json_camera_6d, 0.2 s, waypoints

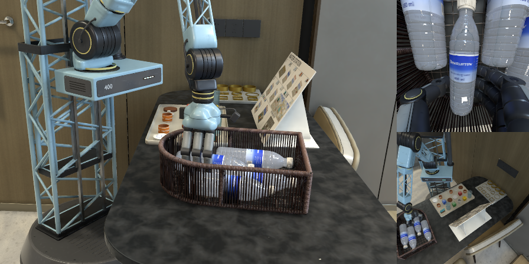R 8 81 1215, -2 94 33, -22 32 -92, 50, tips 0 -38 175, 30 35 178, 0 35 178, -30 35 178. Base. Camera 523, 2 -94 -33
{"arm": {"position": [0.008, 0.081, 1.215], "rotation": [0.975, 0.094, -0.201, -0.221, 0.317, -0.922], "gripper": 0.050, "thumb": [0.000, -0.038, 0.175], "index": [0.030, 0.035, 0.178], "middle": [0.000, 0.035, 0.178], "ring": [-0.030, 0.035, 0.178]}, "base": [0.000, 0.000, 0.000]}

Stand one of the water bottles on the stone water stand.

{"arm": {"position": [0.013, 0.054, 1.202], "rotation": [0.975, 0.093, -0.202, -0.221, 0.317, -0.922], "gripper": 0.035, "thumb": [0.000, -0.014, 0.168], "index": [0.030, 0.022, 0.175], "middle": [0.000, 0.021, 0.175], "ring": [-0.030, 0.021, 0.175]}, "base": [0.000, 0.000, 0.000]}
